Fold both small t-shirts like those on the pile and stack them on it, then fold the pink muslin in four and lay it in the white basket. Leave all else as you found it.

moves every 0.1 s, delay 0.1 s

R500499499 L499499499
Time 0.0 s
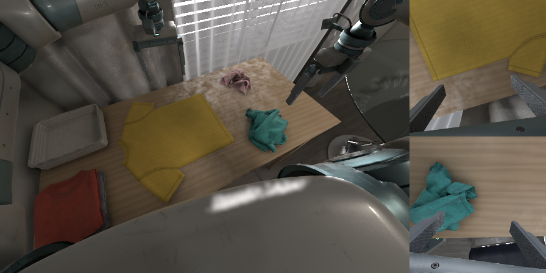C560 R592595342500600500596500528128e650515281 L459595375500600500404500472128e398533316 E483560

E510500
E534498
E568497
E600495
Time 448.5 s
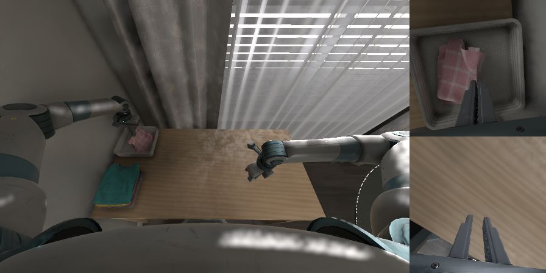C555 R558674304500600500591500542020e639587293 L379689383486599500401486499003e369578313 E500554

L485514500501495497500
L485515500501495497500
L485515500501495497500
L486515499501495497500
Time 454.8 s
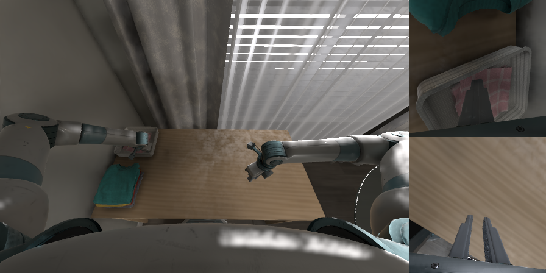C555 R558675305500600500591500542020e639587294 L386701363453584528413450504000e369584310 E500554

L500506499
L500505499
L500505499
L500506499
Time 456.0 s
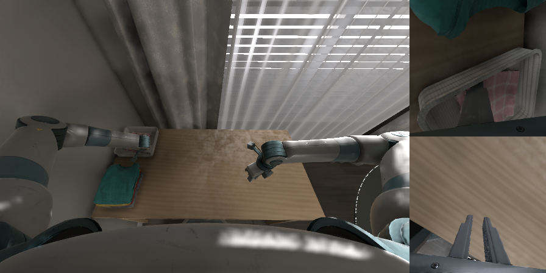C555 R558675305500600500591500542020e639587294 L386707364453583529414450503000e371588311 E500554

hold
hold
hold
hold
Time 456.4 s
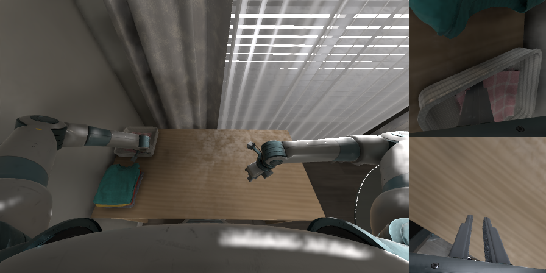C555 R558675305500600500591500542020e639587294 L386707363453584528413450504000e371588311 E500554

L501499499
hold
L503500500
L504500501
L506499501
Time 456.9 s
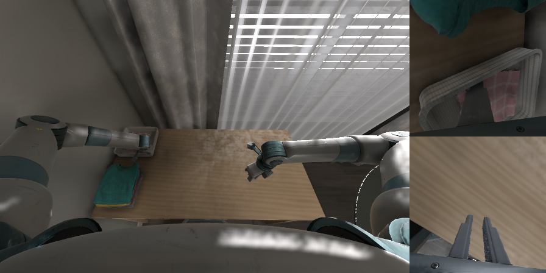C555 R558675305500600500591500542020e639587294 L387707363453584528413450504000e371588311 E500554

L506499502
L507500502
L506500502
L506500501
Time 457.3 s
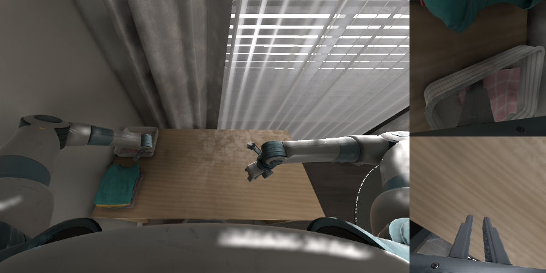C555 R558675305500600500591500542020e639587294 L389707364453584528413450504000e373588312 E500554

L506499501
L506500502
L506500502
L506499502
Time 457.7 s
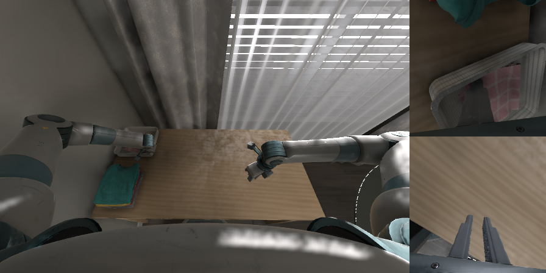C555 R558675305500600500591500542020e639587294 L391707365453584528413450503000e375589313 E500554

L506499501
L505499501
hold
hold
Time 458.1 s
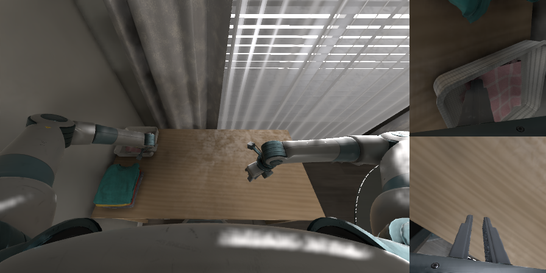C555 R558675305500600500591500542020e639587294 L393707366453584528413450504000e376589314 E500554

hold
L500494499499500498500
L500488500497499497500
L501479501495497494500
L503473503494496492500
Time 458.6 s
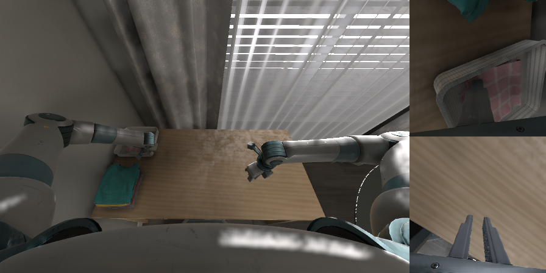C555 R558675305500600500591500542020e639587293 L393706366454585527413452504000e375587314 E500554

L504469506493495490500
L505469508492494490500
L506469510491494490500
L506468511491495491500
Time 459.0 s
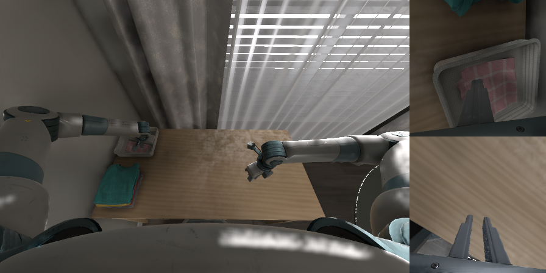C555 R558675305500600500591500542020e639587294 L394696368462591518408461503000e371579314 E500554

L505469511491496491500
L505470512492497492500
L504474510493497493500
L504480508494498495500
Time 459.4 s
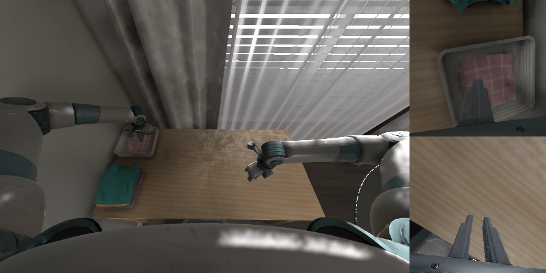C555 R558675304500600500591500542020e639587293 L396686372472596506404471501000e369573314 E500554

L502487505
hold
hold
hold
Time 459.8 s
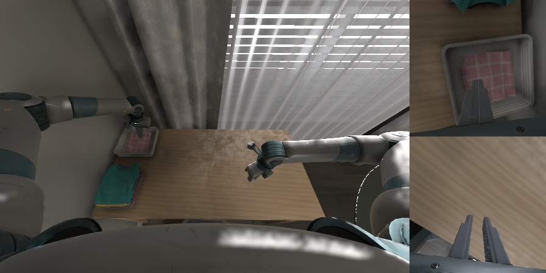C555 R558675304500600500591500542020e639587293 L397680374476597500403476501000e370570316 E500554

L500504494500498499500
L500509490500496498510
L500516484500493496500
L500521480500491495507
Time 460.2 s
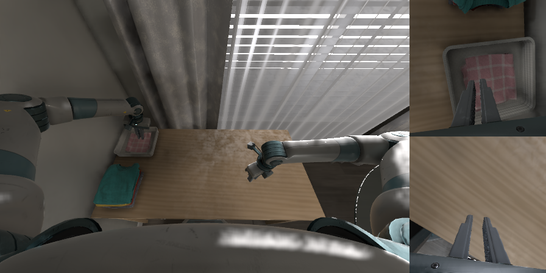C555 R558675304500600500591500542020e639587293 L397682373477597499403477498010e369571315 E500554

L500524479500489494500
L500527480500488494504
L500528483501489493500
L499529484502491492503
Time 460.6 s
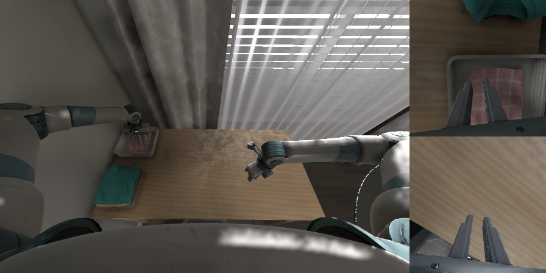C555 R558675304500600500591500542020e639587294 L397693365485599496403485484021e366577311 E500554

L499530488503493492500
L500530491503494492500
L501526495503496494500
L500520497
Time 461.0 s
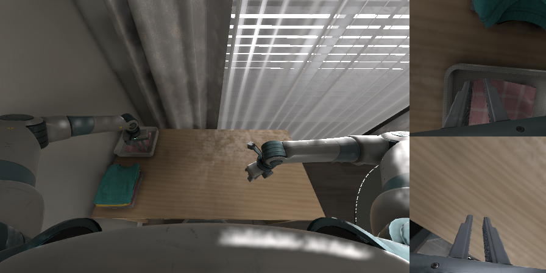C555 R558675305500600500591500542020e639587294 L397703362495600498403495476024e364583306 E500554

L500512499
hold
hold
L500499499500500500500
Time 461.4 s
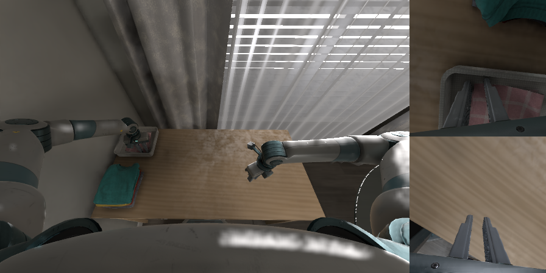C555 R558675305500600500591500542020e639587293 L397707362496600499403496475024e365585306 E500554

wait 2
L501501498
L501503498
L501505498
L500506498
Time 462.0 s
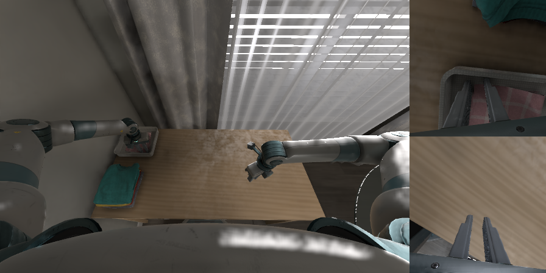C555 R558675305500600500591500542020e639587294 L397707362496600499403496475024e365586306 E500554

hold
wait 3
L501499499
L501500499
hold
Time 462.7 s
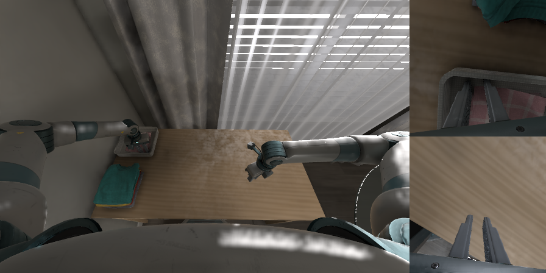C555 R558675305500600500591500542020e639587294 L397709362496600499403496475024e366587306 E500554

L500501499
L499501499500500500496
L498501499
L497501499500500500494
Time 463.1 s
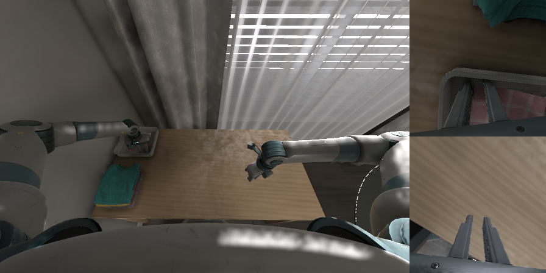C555 R558675305500600500591500542020e639587294 L397709362496600499403496475020e366587306 E500554

L497500498
L497501498500499500497
L497501498
L497501498499500500496
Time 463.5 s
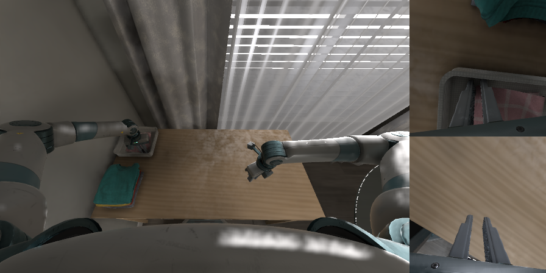C555 R558675305500600500591500542020e639587294 L396709362496600499403496475012e365587306 E500554

L497500497
hold
L498501498500500500495
hold
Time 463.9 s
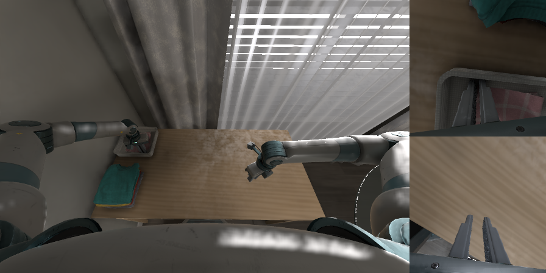C555 R558675305500600500591500542020e639587294 L395709361496600498403496475007e365587306 E500554

hold
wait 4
L499498498500499500500
L500496499
L500492500500499500500
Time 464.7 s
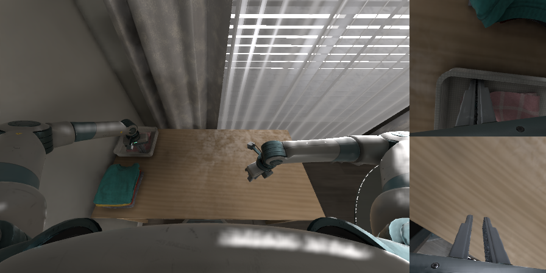C555 R558675305500600500591500542020e639587294 L395709361496600499403496475002e365587305 E500554

L501489501500498500500
L501488502500497500500
L502489503500496500500
L503492506500495500500
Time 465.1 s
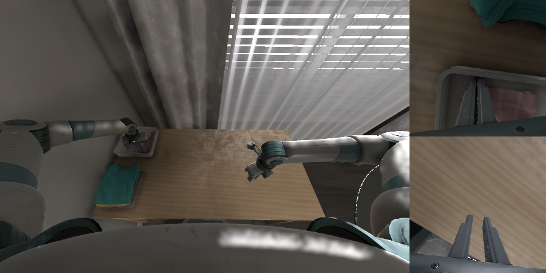C555 R558675305500600500591500542020e639587294 L395706362496600499404496473002e364585305 E500554

L505495507500495500500
L506500508500495500500
L505504506500496500500
L504506504
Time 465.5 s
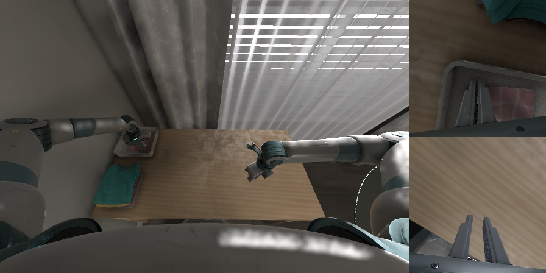C555 R558675305500600500591500542020e639587294 L397705364496600498406496467002e365585307 E500554

L502505502501498500500
hold
hold
hold
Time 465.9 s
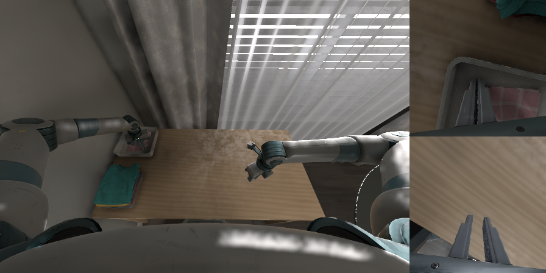C555 R558675304500600500591500542020e639587293 L398707366496600498407496465002e367587308 E500554

L500500499
hold
L500499499500500500516
hold
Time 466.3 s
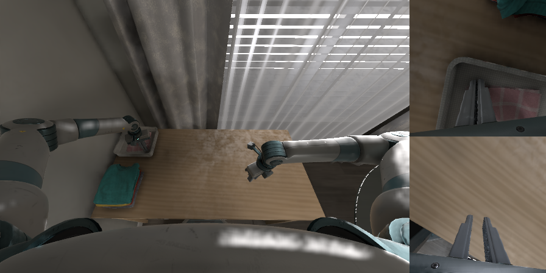C555 R558675304500600500591500542020e639587293 L398707366496600499407496465002e367587308 E500554

hold
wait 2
L501495497
L502491495500501501500
L502483496499502502500
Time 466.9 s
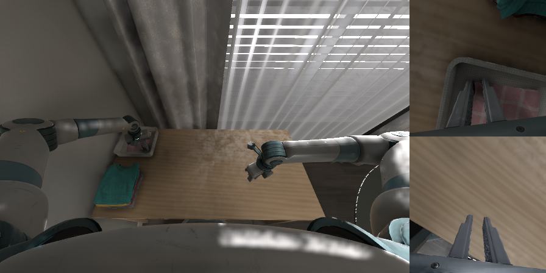C555 R558675304500600500591500542020e639587293 L398706365496600499407496465018e367586307 E500554

L502477497498502504500
L502473500498503505500
L503472502498504505500
L504473503499505505500
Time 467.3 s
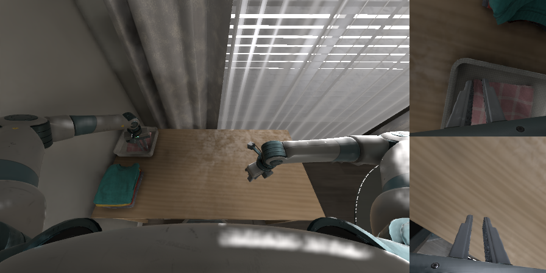C555 R558675305500600500591500542020e639587294 L398700365492600497406492467018e366582308 E500554

L505473504499505505500
L507474505499506506500
L509474505499507506500
L511475506500508506500
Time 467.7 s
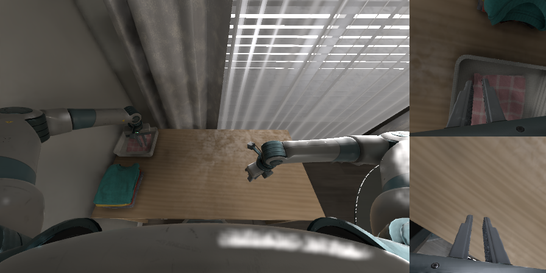C555 R558675305500600500591500542020e639587294 L400691366486599497405486473018e367578311 E500554

L512476506500508505500
L513476507500507505500
L512477506500506504500
L511480506500505504500
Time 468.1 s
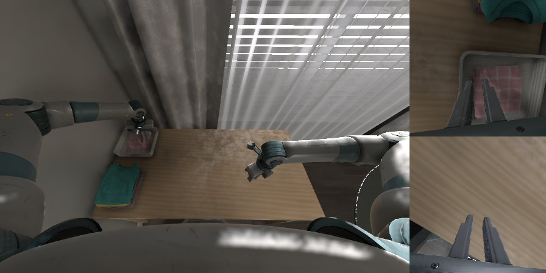C555 R558675304500600500591500542020e639587293 L405681369479598499404479483018e370572315 E500554

L509485504500504503500
hold
hold
hold
